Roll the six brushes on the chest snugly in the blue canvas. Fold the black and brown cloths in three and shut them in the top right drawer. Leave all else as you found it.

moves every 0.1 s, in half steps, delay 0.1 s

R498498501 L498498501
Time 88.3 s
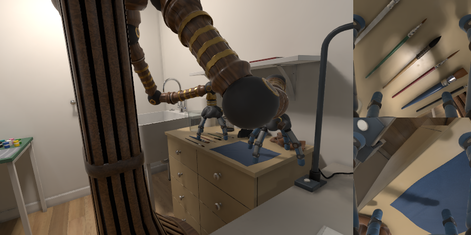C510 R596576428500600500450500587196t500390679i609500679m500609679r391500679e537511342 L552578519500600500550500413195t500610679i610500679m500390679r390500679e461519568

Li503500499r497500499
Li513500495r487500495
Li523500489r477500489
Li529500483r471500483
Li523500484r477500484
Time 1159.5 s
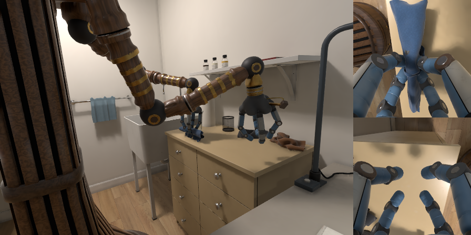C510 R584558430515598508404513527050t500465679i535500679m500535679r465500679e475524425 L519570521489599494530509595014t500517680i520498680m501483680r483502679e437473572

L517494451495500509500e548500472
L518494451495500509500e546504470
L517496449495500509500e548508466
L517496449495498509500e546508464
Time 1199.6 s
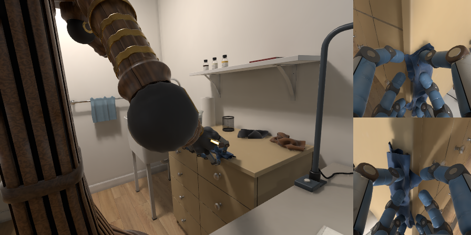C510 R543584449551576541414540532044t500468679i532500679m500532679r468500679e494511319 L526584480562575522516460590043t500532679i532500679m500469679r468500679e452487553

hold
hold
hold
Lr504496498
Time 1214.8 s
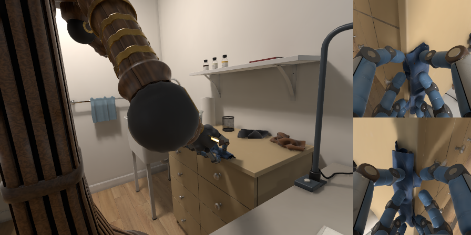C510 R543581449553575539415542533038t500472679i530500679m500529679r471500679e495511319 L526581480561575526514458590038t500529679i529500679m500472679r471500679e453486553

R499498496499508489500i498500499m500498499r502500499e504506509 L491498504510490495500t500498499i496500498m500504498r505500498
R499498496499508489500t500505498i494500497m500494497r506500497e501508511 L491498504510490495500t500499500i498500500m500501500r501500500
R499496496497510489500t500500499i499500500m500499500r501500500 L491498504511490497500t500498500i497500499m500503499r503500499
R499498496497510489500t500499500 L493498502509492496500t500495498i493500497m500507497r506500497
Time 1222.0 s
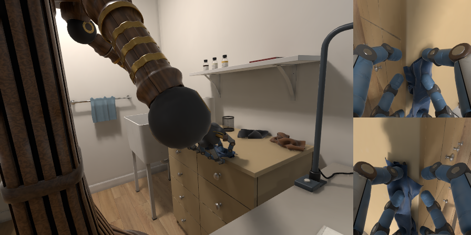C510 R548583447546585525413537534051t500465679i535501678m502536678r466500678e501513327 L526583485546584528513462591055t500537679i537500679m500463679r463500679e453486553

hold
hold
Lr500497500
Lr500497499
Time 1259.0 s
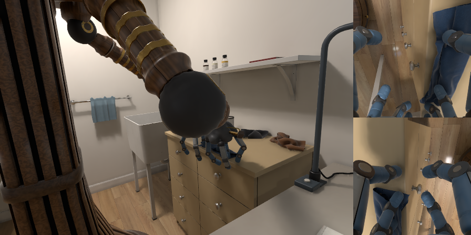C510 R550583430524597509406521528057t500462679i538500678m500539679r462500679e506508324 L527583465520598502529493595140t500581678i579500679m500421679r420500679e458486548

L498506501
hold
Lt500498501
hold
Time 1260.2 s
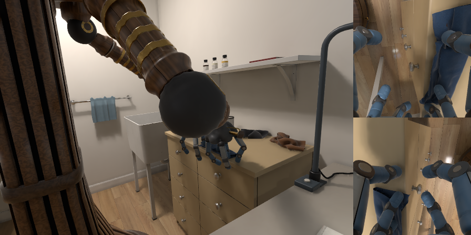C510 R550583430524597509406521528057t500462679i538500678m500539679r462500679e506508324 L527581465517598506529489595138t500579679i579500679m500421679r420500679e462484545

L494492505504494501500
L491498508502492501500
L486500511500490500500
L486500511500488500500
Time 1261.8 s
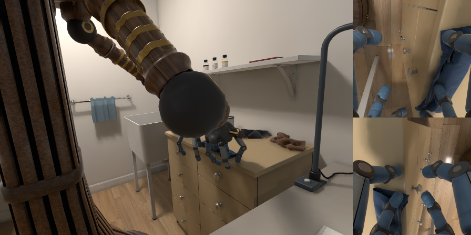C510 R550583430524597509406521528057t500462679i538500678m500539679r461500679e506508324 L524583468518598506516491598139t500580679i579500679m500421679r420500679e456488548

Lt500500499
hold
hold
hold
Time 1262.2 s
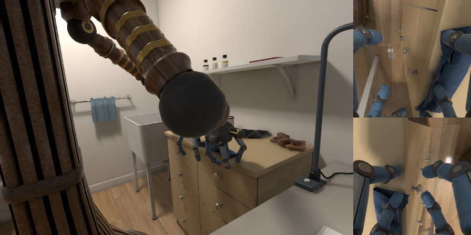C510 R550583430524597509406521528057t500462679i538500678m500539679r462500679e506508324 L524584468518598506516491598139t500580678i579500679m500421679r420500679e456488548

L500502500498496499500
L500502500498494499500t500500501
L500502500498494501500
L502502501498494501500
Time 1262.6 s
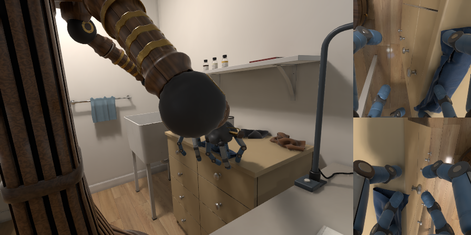C510 R550583430524597509406521528057t500462679i538500678m500539679r462500679e506508324 L524584468518598507513491599140t500580678i579500679m500421679r420500679e456489547

L502504501499492502500
L502504501499492502500
L502502501498494499500
L502502501496494499500r501500500
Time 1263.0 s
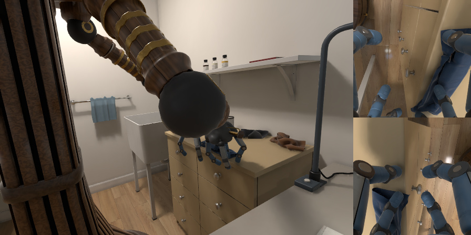C510 R550583430524597509406521528057t500462679i538500678m500539679r462500679e506508324 L525584468517598509508490599140t500580679i579500679m500421679r420500679e457490546

L502502501496494501500
L502502501498494501500
L502504501498494499500r499501500
L502502501498492499500t500499500r499501500
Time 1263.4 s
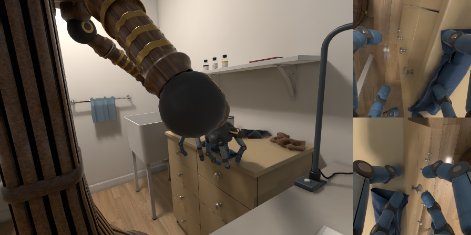C510 R550583430524597509406521528057t500462679i538500678m500539679r462500679e506508324 L526584468517598509505490599140t500580679i579500679m500421679r421499679e457490545

L502502501498492501500
Rr498503501 L502502501498494501500
Lr498501500
Lt500498500
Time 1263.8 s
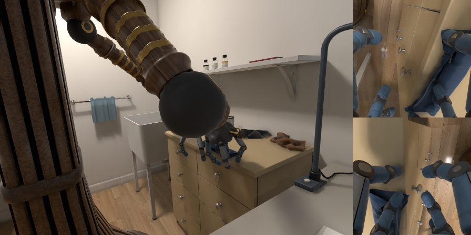C510 R550583430524597509406521528057t500462679i538500678m500539679r462500679e506508324 L527584467516598510501490600140t500580679i579500679m500421679r421499679e457491544

hold
hold
Lr498502500
hold
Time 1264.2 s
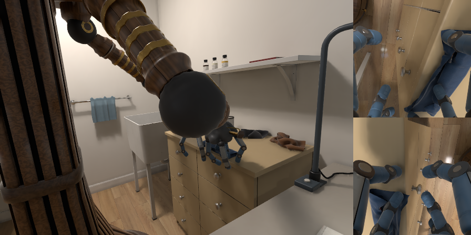C510 R550583430524597509406521528057t500462679i538500678m500539679r462500679e506508324 L527584468516598510501490600140t500580679i579500679m500421679r421500679e457491544

hold
Lr498501500
hold
Lt500498501
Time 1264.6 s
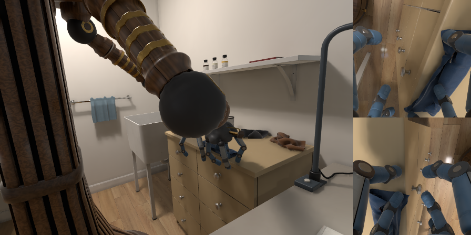C510 R550583430524597509406521528057t500462679i538500678m500539679r462500679e506508324 L527584468516598510501490600140t500580679i579500679m500421679r420500679e457491544

Lr498501500
hold
hold
Rr498503502 Lr498500500
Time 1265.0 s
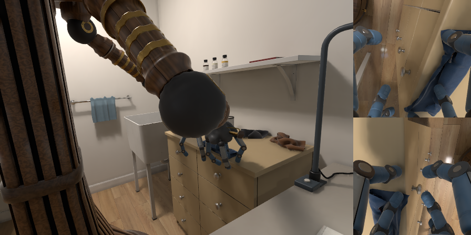C510 R550583430524597509406521528057t500462679i538500678m500539679r462500679e506508324 L527584468516598510501490599140t500580679i579500679m500421679r420501679e457491544

Lt500497500
hold
Lr499500500
hold
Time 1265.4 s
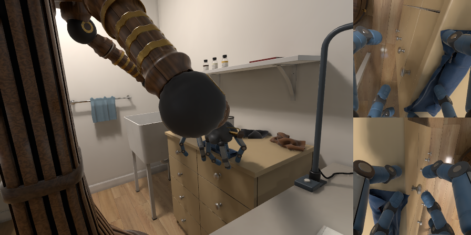C510 R550583430524597509406521528057t500462679i538500678m500539679r462500679e506508324 L527584468516598510500490599139t500580679i579500679m500421679r419500679e457491544

hold
Lt500498499
hold
hold
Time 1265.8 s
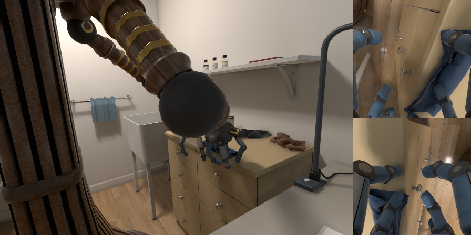C510 R550583430524597509406521528057t500462679i538500678m500539679r462500679e506508324 L527584468516598510500490599139t500579679i579500679m500421679r419500679e457491544

L498502501r500501500
hold
Lt500499501
Rr498503501
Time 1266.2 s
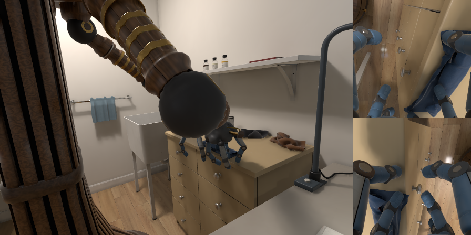C510 R550583430524597509406521528057t500462679i538500678m500539679r462500679e506508324 L527584468516598510501490600139t500579679i579500679m500421679r420500679e457491544

hold
hold
Rr498503501 Lr501500500
hold
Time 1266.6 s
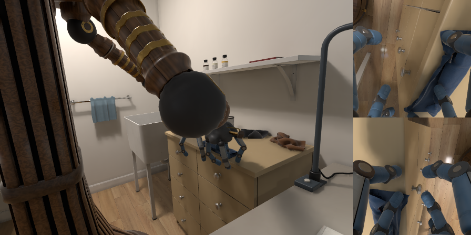C510 R550583430524597509406521528057t500462679i538500678m500539679r462500679e506508324 L527584468516598510501490599139t500579679i579500679m500421679r420500679e457491544

Lt500500501
L498498501501500504500t500500501
L498492499504502507500t500501500
L498488499506502508500
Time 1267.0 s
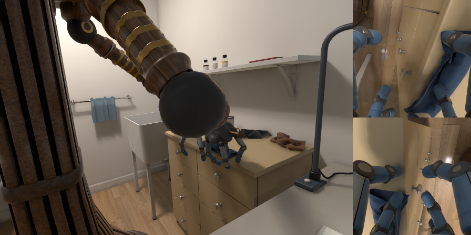C510 R550583430524597509406521528057t500462679i538500678m500539679r462500679e506508324 L527583468513598512502487599139t500579679i579500679m500421679r420500679e459490543

L498488499507504506500
L502492501503508503500
L506496500502512501500
L508498500500514500500e513484500
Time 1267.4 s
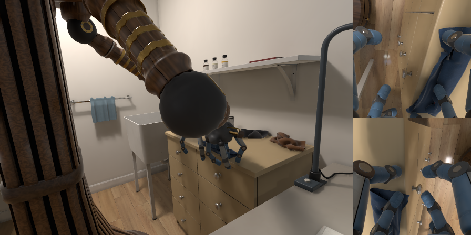C510 R550583430524597509406521528057t500462679i538500678m500539679r462500679e506508324 L528582468511598514508485599140t500580679i579500679m500421679r420500679e462488541

L507498498500516500500
L507496498500516500500
L506498500498514499500
L502500501496508499500
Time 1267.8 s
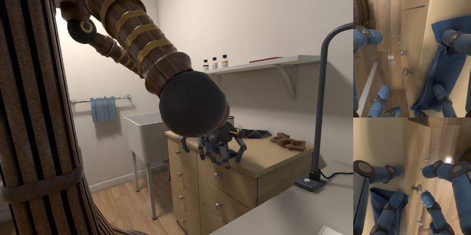C510 R550583430524597509406521528057t500462679i538500678m500539679r462500679e506507324 L530581467513598512520485597140t500580679i579500679m500421679r420500679e464485542

L498504501495502496500
Rr498503502 L496504501493500496500
L498504501493502496500
L498504501493502494500
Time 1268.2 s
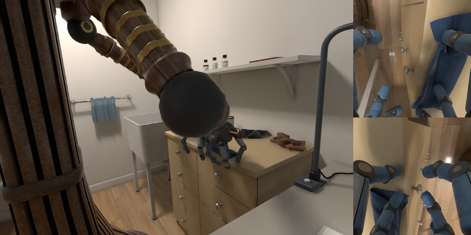C510 R550583430524597509406521528057t500462679i538500678m500539679r462500679e506507324 L530582467516598507521489597140t500580679i579500679m500421679r420500679e461486544

L497506503493500494500
L497506503493500496500
L496504501494502498500
L496504501496502499500
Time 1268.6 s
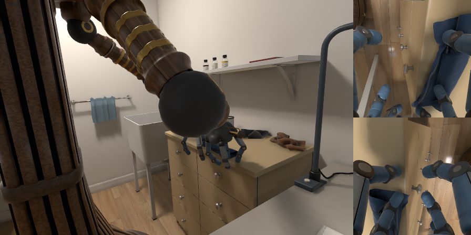C510 R550583430524597509406521528057t500462679i538500678m500539679r462500679e506507324 L529583467519598504521492597140t500580679i579500679m500421679r420500679e458487546

Lt500499500
hold
L500504500498498501500
L498504499498496501500
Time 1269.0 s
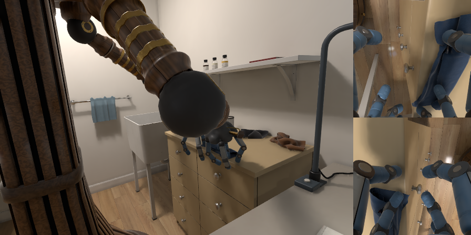C510 R550583430524597509406521528057t500462679i538500678m500539679r462500679e506507324 L529583467519598504521492597140t500580679i579500679m500421679r420500679e458487546

L496504499498494501500
L494504498498492501500
L494504498498492501500t500498500
L496504499498492501500
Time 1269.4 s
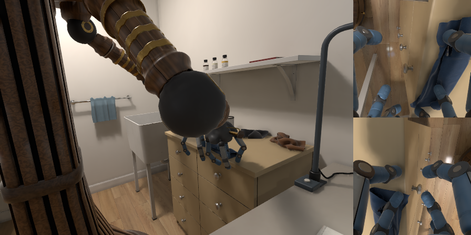C510 R550583430524597509406521528057t500462679i538500678m500539679r462500679e506507324 L529583467519598506515491598140t500581679i579500679m500421679r420500679e458489545

L496504499498492501500
L494504498498492501500
L494502498498492501500
L494502498498490501500t500497501
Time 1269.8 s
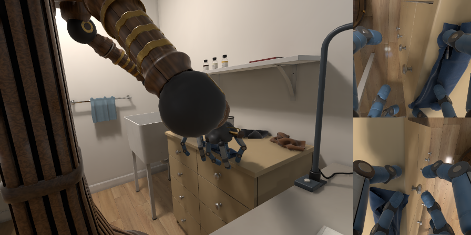C510 R550583430524597509406521528057t500462679i538500678m500539679r462500679e506507324 L529583466518598507510491599140t500581678i579500679m500421679r420500679e458490544

L496502499498492501500
hold
hold
hold
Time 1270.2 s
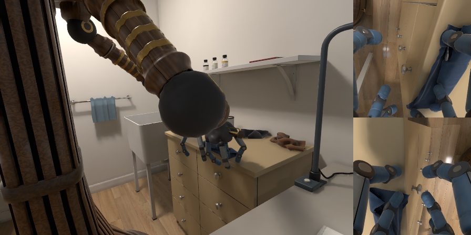C510 R550583430524597509406521528057t500462679i538500678m500539679r462500679e506507324 L528583466517598508506491599139t500580679i579500679m500421679r420500679e458490544

hold
Rr498502501
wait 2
Lr499500500
hold
L498496499
Rr498503501 L498488499499500502500
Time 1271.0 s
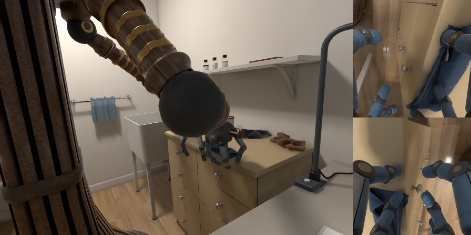C510 R550583430524597509406521528057t500462679i538500678m500539679r462500679e506507324 L528583466517598508506491599138t500578679i579500679m500421679r420500679e458490544

L498480499501498502500
L498478501501500502500t500501500
L494484505501504502500r501500500
L491490508501506502500
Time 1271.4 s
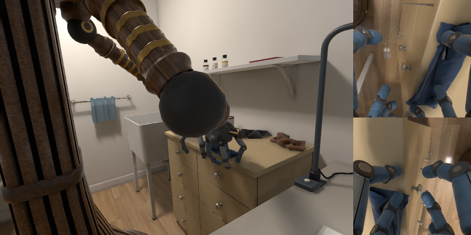C510 R550583430524597509406521528057t500462679i538500678m500539679r462500679e506507324 L528579467515598509508490599138t500579679i579500679m500421679r420500679e459488544

L486492513501506502500
L480494517501506502500
Rr498503502 L477496522504506501500e494486521
L477496522502506501500
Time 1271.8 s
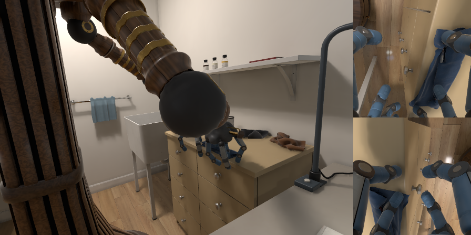C510 R550583430524597509406521528057t500462679i538500678m500539679r462500679e506508324 L524578471515598510513488598138t500579679i579500679m500421679r420500679e458486548

L482496520501506502500
L486500513
L492500506
hold
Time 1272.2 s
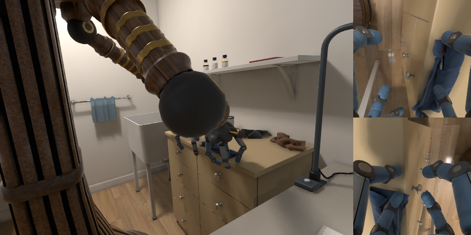C510 R550583430524597509406521528057t500462679i538500678m500539679r462500679e506508324 L522578473514599510515488598138t500579679i579500679m500421679r420500679e456485551

hold
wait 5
L499500502t500496500i496500500m500504500r505500500
Lt500491500i490500500m500510500r510500500
L499498502498500499500t500489500i488500500m500512500r512500500
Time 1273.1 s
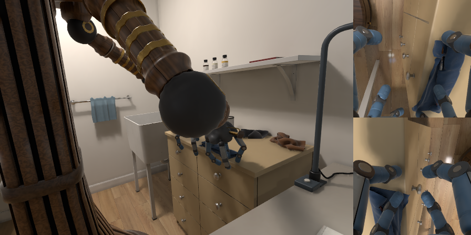C510 R550583430524597509406521528057t500462679i538500678m500539679r462500679e506508324 L522578473514599510515488598131t500575679i576500679m500424679r425500679e456485550

L499498502t500490500i488500500m500512500r512500500
L499498504498500501500t500489500i488500500m500512500r512500500
L501498504498502501500t500488500i488500500m500512500r512500500
L503498503496502501500t500488500i488500500m500512500r512500500
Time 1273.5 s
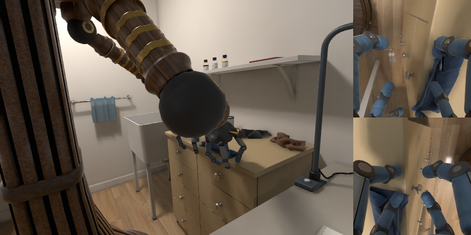C510 R550583430524597509406521528057t500462679i538500678m500539679r462500679e506508324 L522578474513599509515489598106t500563679i563500679m500437679r437500679e455485551

L503498503t500487500i488500500m500512500r512500500
L501498504496500501500t500486500i488500500m500513500r512500500
L501496504496500501500t500486500i488500500m500513500r512500500
L501498504496500501500t500488500i488500500m500513500r512500500
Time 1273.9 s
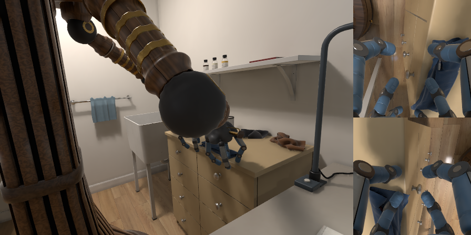C510 R550583430524597509406521528057t500462679i538500678m500539679r462500679e506508324 L523578474513599505516493598070t500543680i547500679m500454679r454500679e454485552

L501498504496502501500i489500500m500506500r511500500
L503498505495502503500i494500500m500506500r505500500
L503498505t500497499i498500499m500503499r502500499
L501498504498500501500t500499500i498500500m500503500r502500500
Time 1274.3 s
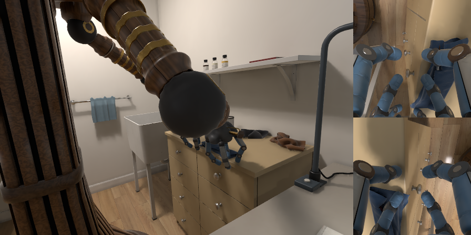C510 R550583430524597509406521528057t500462679i538500678m500539679r462500679e506508324 L524578475511599502517496598054t500536679i537500679m500462679r463500679e453485553

L503498505496500501500
L503498505496502501500t500501500m500501500
Rr497503501 L501498502496502501500
L501496502496500501500
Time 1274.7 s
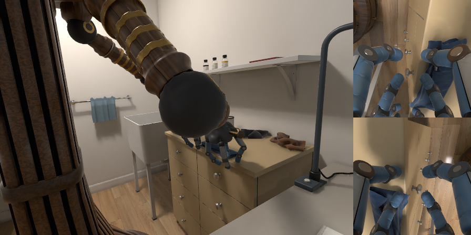C510 R550583430524597509406521528057t500462679i538500678m500539679r462500679e506508324 L525577475510599500518499598052t500536679i536500679m500464679r464500679e453484554

L503496505495500503500
L503498505
L501498502496502501500
L501498502496502501500
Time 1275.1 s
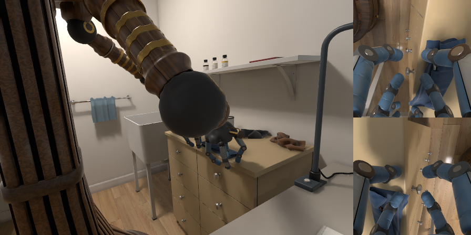C510 R550583430524597509406521528057t500462679i538500678m500539679r461500678e506508324 L526577476509600496519502598052t500536679i536500679m500464679r464500679e452484555

L503498505496500501500
L503498505496500501500
Rr498503502 L501498504
L501498504498502501500
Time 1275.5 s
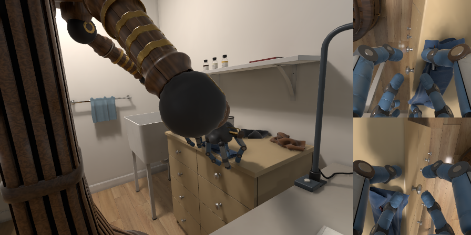C510 R550583430524597509406521528057t500462679i538500678m500539679r461500678e506508324 L526577477508599493519505598052t500536679i536500679m500464679r464500679e451484556

hold
L499498502498500501500
L499498502498500501500
L501498502498500501500
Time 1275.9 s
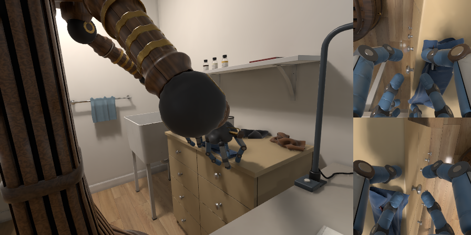C510 R550583430524597509406521528057t500462679i538500678m500539679r462500679e506508324 L527577477507599492519507598052t500536679i536500679m500464679r464500679e451484556

L501500502
L499504502
L498506501
L496508499
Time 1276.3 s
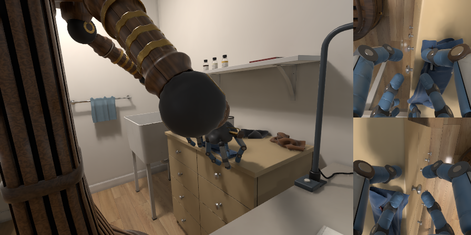C510 R550583430524597509406521528057t500462679i538500678m500539679r462500679e506508324 L527577477506599491519508598052t500536679i536500679m500464679r464500679e451484556

L496512499
L498514499
L498512501
L498510501
